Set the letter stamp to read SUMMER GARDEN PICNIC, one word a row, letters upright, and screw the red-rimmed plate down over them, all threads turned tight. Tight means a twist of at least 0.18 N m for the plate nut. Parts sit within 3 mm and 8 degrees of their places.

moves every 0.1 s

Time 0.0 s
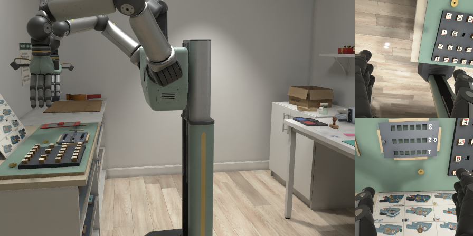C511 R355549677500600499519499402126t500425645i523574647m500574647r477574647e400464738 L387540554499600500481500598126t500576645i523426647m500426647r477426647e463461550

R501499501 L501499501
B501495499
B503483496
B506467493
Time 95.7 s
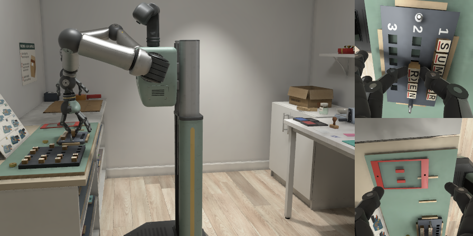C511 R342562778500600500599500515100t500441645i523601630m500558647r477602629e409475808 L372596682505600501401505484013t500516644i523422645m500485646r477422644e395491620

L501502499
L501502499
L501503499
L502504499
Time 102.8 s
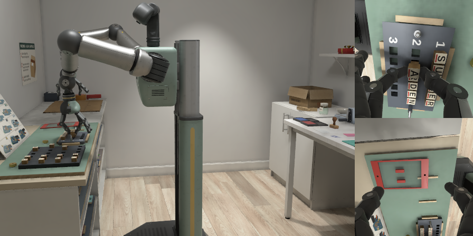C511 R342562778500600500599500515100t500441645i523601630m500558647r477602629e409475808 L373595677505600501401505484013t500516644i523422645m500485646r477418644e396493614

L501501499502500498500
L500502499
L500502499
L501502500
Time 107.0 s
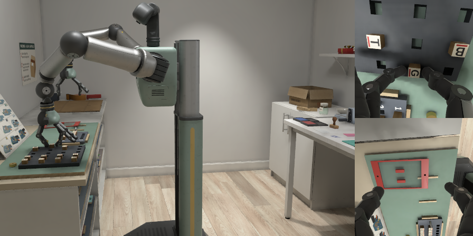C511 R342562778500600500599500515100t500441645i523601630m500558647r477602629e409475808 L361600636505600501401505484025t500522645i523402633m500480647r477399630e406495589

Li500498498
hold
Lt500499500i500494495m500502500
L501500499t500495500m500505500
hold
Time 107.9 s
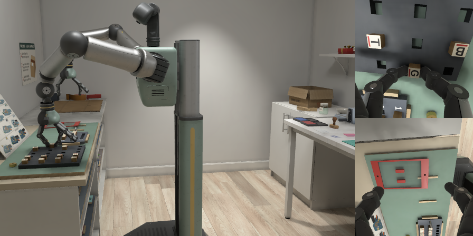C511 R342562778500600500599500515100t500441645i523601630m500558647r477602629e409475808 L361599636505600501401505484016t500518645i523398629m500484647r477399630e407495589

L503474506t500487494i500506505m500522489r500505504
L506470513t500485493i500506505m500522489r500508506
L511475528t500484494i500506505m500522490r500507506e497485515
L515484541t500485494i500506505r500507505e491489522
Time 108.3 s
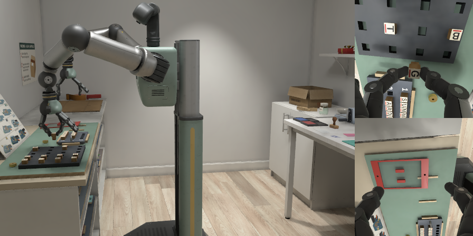C511 R342562778500600500599500515100t500441645i523601630m500558647r477602629e409475808 L364588642504600501401504484013t500517644i523404634m500486646r477405636e408488592

L517492548i500507505r500507504e487495526
L517498547i500507505r500507504
L516503542r500507504
L514506536i500505503r500507504
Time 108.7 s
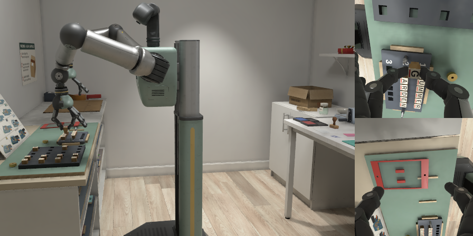C511 R342562778500600500599500515100t500441645i523601630m500558647r477602629e409475808 L371587663505600500401505484013t500517644i523411640m500486646r477413641e402487603

L511512525r500507504
L508516517
L504516509i500503501r500504502
L502514502
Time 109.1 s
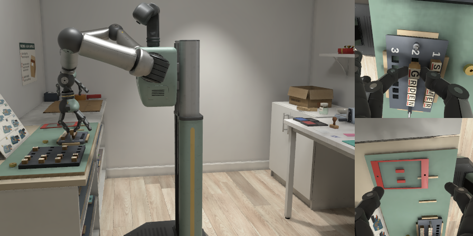C511 R342562778500600500599500515100t500441645i523601630m500558647r477602629e409475808 L374593671505600500401505484013t500517644i523415642m500486646r477420644e398492609

L501507499i500503502
L502502499i500504502
hold
Li500501500r500501500
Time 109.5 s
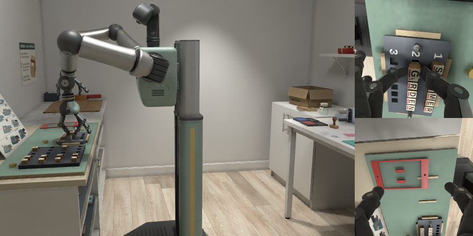C511 R342562778500600500599500515100t500441645i523601630m500558647r477602629e409475808 L374595671505600501401505484013t500517644i523420644m500486646r477421645e398493609

Li500501500
L501500499i500502501
L501502499
L501502499
L501502499
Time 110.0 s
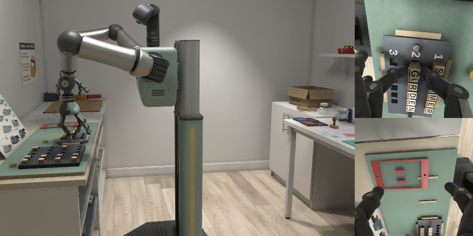C511 R342562778500600500599500515100t500441645i523601630m500558647r477602629e409475808 L374596671505600501401505484013t500517644i523422645m500486646r477422645e397494609

L501502499
L501503499
L501504499
L501504499
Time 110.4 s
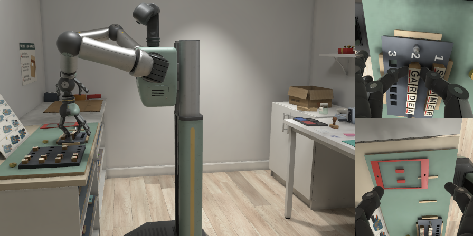C511 R342562778500600500599500515100t500441645i523601630m500558647r477602629e409475808 L374597671505600501401505484013t500517644i523422645m500486646r477422645e397495609

L501504500
L502504500
L502504499
L501502499
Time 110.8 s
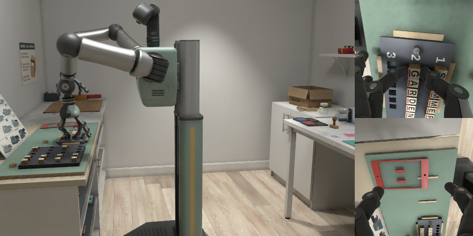C511 R342562778500600500599500515100t500441645i523601630m500558647r477602629e409475808 L374599671505600501401505484013t500517644i523422645m500486646r477422645e397496609

L501501499
hold
hold
L501499500t500489496m500517493
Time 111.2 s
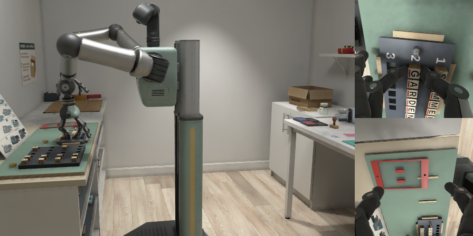C511 R342562778500600500599500515100t500441645i523601630m500558647r477602629e409475808 L374600671505600501401505484013t500517644i523422645m500486646r477422645e396496609

Lt500496499m500506498
Lt500501500m500499500
L501498499
Lt500501500
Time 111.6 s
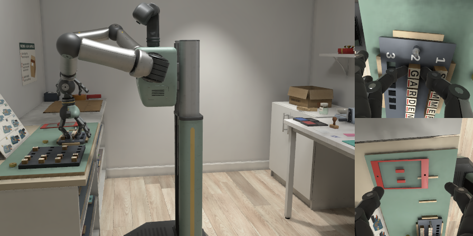C511 R342562778500600500599500515100t500441645i523601630m500558647r477602629e409475808 L374599671505600501401505484017t500518645i523422645m500484646r477422645e396496609

L501497499t500501500m500500499
L501490499t500503500m500498500e502492501
L501483497m500498500
L499478488
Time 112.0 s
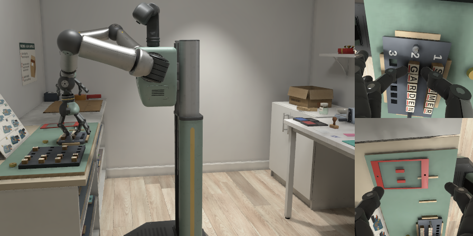C511 R342562778500600500599500515100t500441645i523601630m500558647r477602629e409475808 L374594670505600501401505484021t500521645i523422645m500482646r477422645e398493609

L497477476i500489494m500498500r500489494
L494483462i500483490m500498500r500486492
L492492453i500483489r500486492
L491497449i500487491r500488492
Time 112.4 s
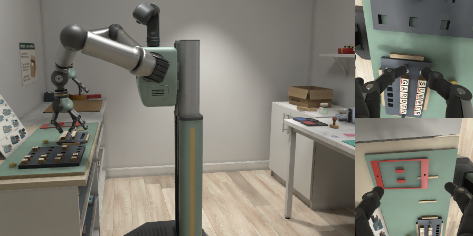C511 R342562778500600500599500515100t500441645i523601630m500558647r477602629e409475808 L370589654505600501401505484023t500521645i523406636m500481646r477409638e404489597

L491499447t500501500i500490492m500499500r500490493e518498472
L491499448r500491494e518498475
L491499449r500494495e517500477
L491499449i500498498r500496497e515502480
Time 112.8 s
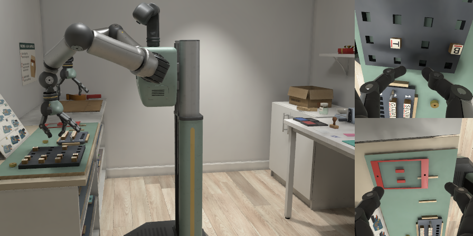C511 R342562778500600500599500515100t500441645i523601630m500558647r477602629e409475808 L366589631505600501401505484025t500522645i523399630m500480646r477399631e412488585

L491499448e514503482
L491500448e513503484
L491500449500500500500e511502488
L490499449
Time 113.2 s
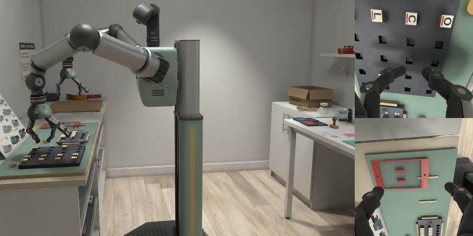C511 R342562778500600500599500515100t500441645i523601630m500558647r477602629e409475808 L361589608505600501401505484025t500522645i523398629m500480646r477397629e419489577

L490499449
L491500450
L492501452
L493506460
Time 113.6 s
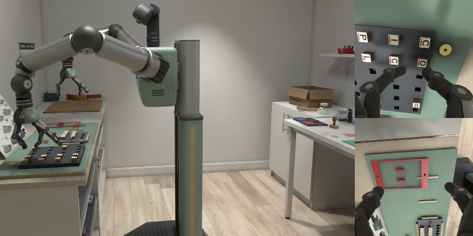C511 R342562778500600500599500515100t500441645i523601630m500558647r477602629e409475808 L357589587505600501401505484025t500522645i523398629m500480646r477397629e422491573

L494511467
L497517478e494517498
L499520490
L500519496
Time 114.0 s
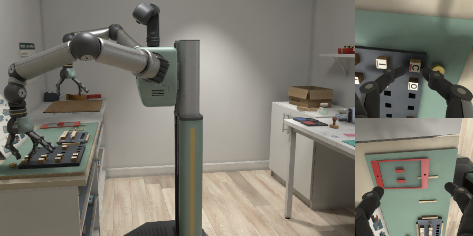C511 R342562778500600500599500515100t500441645i523601630m500558647r477602629e409475808 L355597579505600501401505484025t500522645i523398629m500480646r477397629e421497572

L501514499
L501507500
hold
L501499501
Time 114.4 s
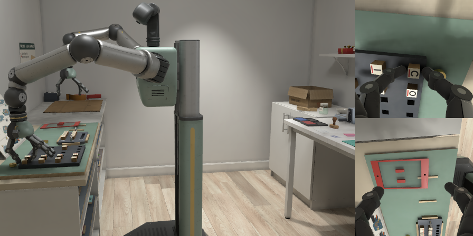C511 R342562778500600500599500515100t500441645i523601630m500558647r477602629e409475808 L355600579505600501401505484025t500522645i523398629m500480646r477397629e420499572

hold
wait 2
Lt500497500m500503500
Lt500495500m500504500
L501500500
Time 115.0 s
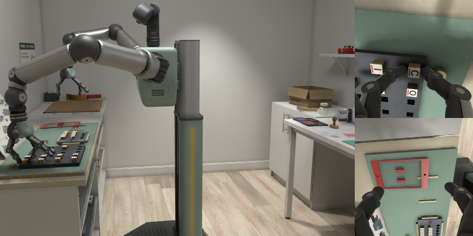C511 R342562778500600500599500515100t500441645i523601630m500558647r477602629e409475808 L355600579505600501401505484020t500520645i523398629m500482646r477397629e420499572

Lt500496500m500504500
Lt500496500m500504500
Lt500499500m500501500
Lt500494498i500502502m500509497r500501501
Lt500488495i500504504m500518492r500505504
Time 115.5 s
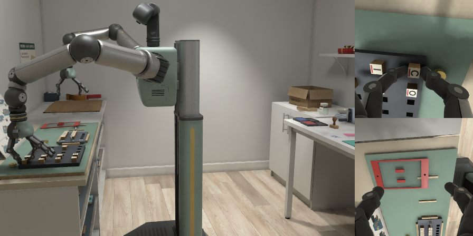C511 R342562778500600500599500515100t500441645i523601630m500558647r477602629e409475808 L355600579505600501401505484015t500518645i523398630m500485646r477398630e420499572

Lt500484493i500506505m500523489r500508506
Li500506505m500521490
Lt500484493i500506505m500522490r500506505
Li500507505r500507504
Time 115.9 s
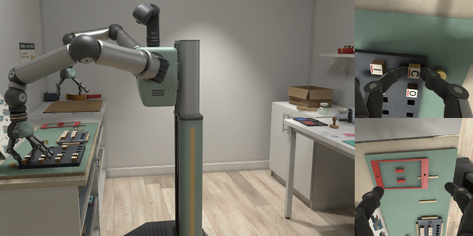C511 R342562778500600500599500515100t500441645i523601630m500558647r477602629e409475808 L355600579505600501401505484013t500517644i523405635m500486646r477406636e420499572

L501494500i500507505r500507504
L501486500i500507504r500507504
L502477504i500507504r500507504
L503469511i500507504r500507504
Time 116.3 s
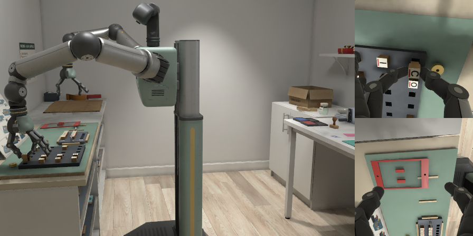C511 R342562778500600500599500515100t500441645i523601630m500558647r477602629e409475808 L355593580504600501401505484013t500517644i523414641m500486646r477415641e421497572

L506471524i500507504r500507504
L509480539i500506503r500506503
L511489550
L512496553e491494510
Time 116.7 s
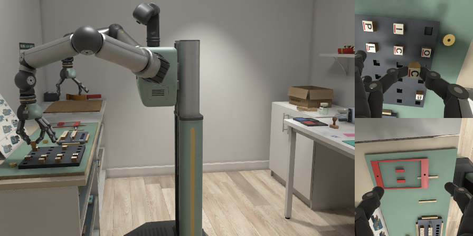C511 R342562778500600500599500515100t500441645i523601630m500558647r477602629e409475808 L359586598504600500401504484013t500517644i523420644m500486646r477421645e422492573

L512499554i500503501
L512499554
L512500553
L512500553
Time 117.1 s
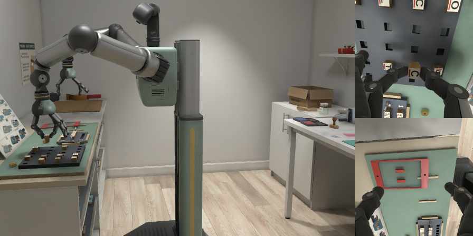C511 R342562778500600500599500515100t500441645i523601630m500558647r477602629e409474808 L364586621505600500401505484013t500517644i523423645m500486646r477422645e417490578

L511499554e481497523
L511499554
L512499552
L513500553
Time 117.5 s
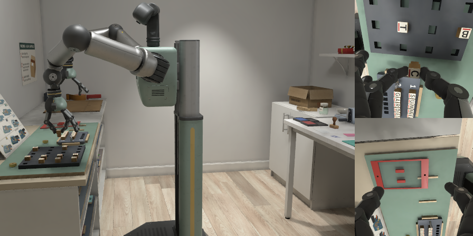C511 R342562778500600500599500515100t500441645i523601630m500558647r477602629e409475808 L369586645505600500401505484013t500517644i523423645m500486646r477422645e409490588

L512500553e481493535
L511499553e483487541
L511499552e484493540
L512499554
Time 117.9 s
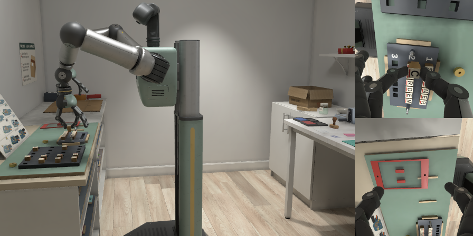C511 R342562778500600500599500515100t500441645i523601630m500558647r477602629e409475808 L374586668505600500401505484013t500517644i523423645m500486646r477422645e402486604

L512500553
L511499551
L511501548
L510503543
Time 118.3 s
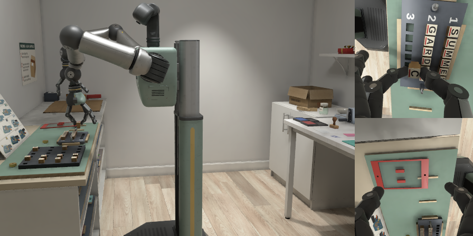C511 R342562778500600500599500515100t500441645i523601630m500558647r477602629e409475808 L378587690505600501401505484013t500517644i523423645m500486646r477422645e396488622

L508508533
L506514523e495507524
L504517514e495510517
L502515506
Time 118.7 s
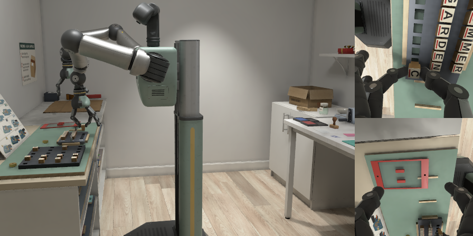C511 R342562778500600500599500515100t500441645i523601630m500558647r477602629e409474808 L380593700506600501401506484013t500517644i523423645m500486646r477422645e394491633

L501510500500500501500
L501504498
L502500499
hold
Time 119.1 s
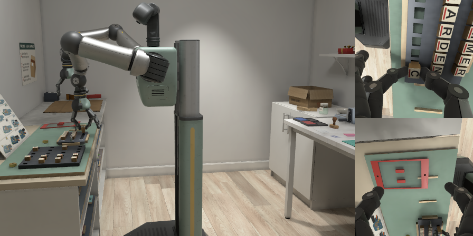C511 R342562778500600500599500515100t500441645i523601630m500558647r477602629e409474808 L380595700505600500401505484013t500517644i523423645m500486646r477422645e393493634

hold
L501500499
L501501500
L501502500
L501502500
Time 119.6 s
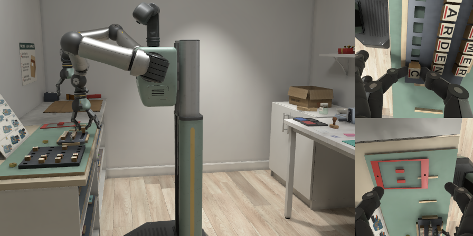C511 R342562778500600500599500515100t500441645i523601630m500558647r477602629e409474808 L380595700505600500401505484013t500517644i523423645m500486646r477422645e393494634

L501502499
L501503499
L502503499
L502504499
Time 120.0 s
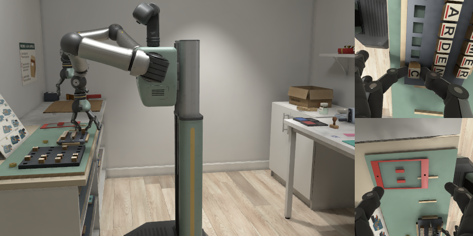C511 R342562778500600500599500515100t500441645i523601630m500558647r477602629e409474808 L380597700505600501401505484013t500517644i523423645m500486646r477422645e393495634

L501505499
L501505499
L501503499
L501502499
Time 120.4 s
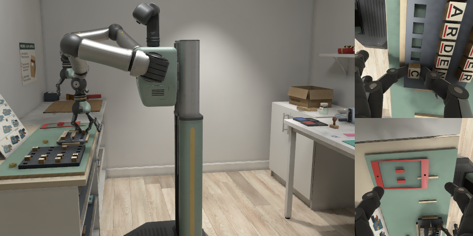C511 R342562778500600500599500515100t500441645i523601630m500558647r477602629e409474808 L380599700505600500401505484013t500517644i523423645m500486646r477422645e392496634

L501501499
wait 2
Lt500488495m500516493
Lt500496499m500506498
Lt500501500m500499500
L501498500
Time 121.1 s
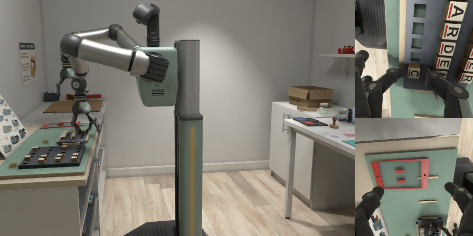C511 R342562778500600500599500515100t500441645i523601630m500558647r477602629e409474808 L380600700505600500401505484015t500517645i523423645m500484646r477422645e392496634

Lt500501500
L502497499t500501500m500500499
L502490499t500503500m500498500
L501482497m500498500
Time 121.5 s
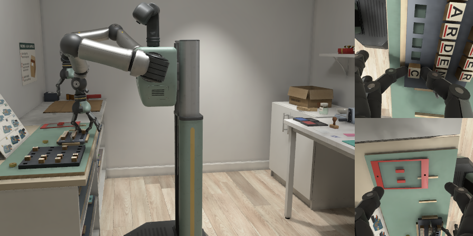C511 R342562778500600500599500515100t500441645i523601630m500558647r477602629e409474808 L380598700505600501401505484019t500519645i523423645m500483646r477422645e392495634

L500478487
L499477475i500489494m500498500r500489494
L498483460t500501500i500483491r500486492
L497492451r500486492e510491459
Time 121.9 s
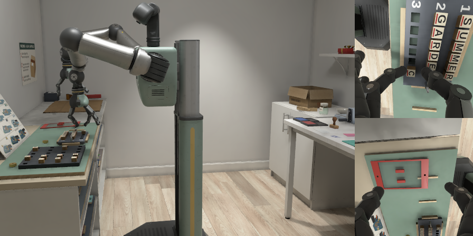C511 R342562778500600500599500515100t500441645i523601630m500558647r477602629e409474808 L379589690504600501401504484023t500521645i523414641m500481646r477414641e395490623

L497497447i500487491r500487491e512495457
L497498447i500490492m500499501r500489492e514497458
L497499446r500491493e516499458
L497499447i500495496e518498461
